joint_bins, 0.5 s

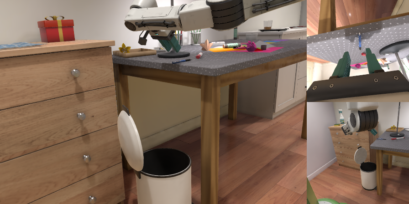R joints -91 72 74 52 -110 -93 94, 712 444 820, 42 -54 -73, 81 59 3, 40. Torso joints 249. Camera -389 649 919, 95 -10 -28, -12 -99 -5

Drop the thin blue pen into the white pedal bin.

143 124 136 109 129 130 152 110 128
